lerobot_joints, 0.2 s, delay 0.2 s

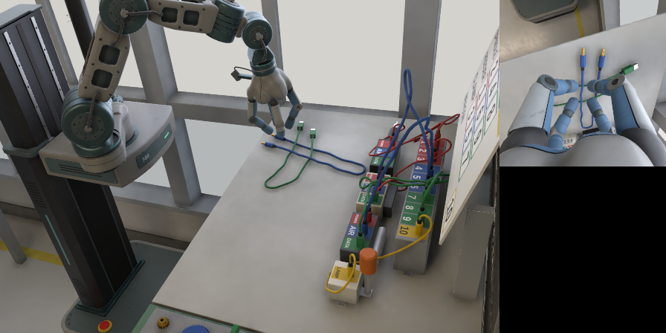R joints 56 -92 24 96 1 54 5, 507 119 945, 10 6 -99, 86 50 12, 30, tips 0 -24 157, 24 0 157, 0 25 158, -24 0 158. Torso joints 578. Base. Camera 938 -900 1634, -37 72 -59, 92 38 -12
{"j1.pos": 55.9, "j2.pos": -92.5, "j3.pos": 24.1, "j4.pos": 95.5, "j5.pos": 1.3, "j6.pos": 53.5, "j7.pos": 5.3, "grip.pos": 18, "thumb_x.pos": 0.0, "thumb_y.pos": -24.0, "thumb_z.pos": 157.2, "index_x.pos": 23.8, "index_y.pos": 0.0, "index_z.pos": 157.3, "middle_x.pos": 0.0, "middle_y.pos": 24.6, "middle_z.pos": 157.6, "ring_x.pos": -24.2, "ring_y.pos": 0.0, "ring_z.pos": 157.8, "t1.pos": 578.3, "forward.pos": 0.0, "left.pos": 0.0, "turn_left.pos": 0.0}

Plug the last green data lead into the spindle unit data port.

{"j1.pos": 55.2, "j2.pos": -94.4, "j3.pos": 30.7, "j4.pos": 93.7, "j5.pos": 0.3, "j6.pos": 55.4, "j7.pos": 8.9, "grip.pos": 18, "thumb_x.pos": 0.0, "thumb_y.pos": -23.9, "thumb_z.pos": 158.0, "index_x.pos": 23.7, "index_y.pos": 0.0, "index_z.pos": 157.4, "middle_x.pos": 0.0, "middle_y.pos": 25.0, "middle_z.pos": 157.8, "ring_x.pos": -24.2, "ring_y.pos": 0.0, "ring_z.pos": 157.8, "t1.pos": 579.6, "forward.pos": 0.0, "left.pos": 0.0, "turn_left.pos": 0.0}
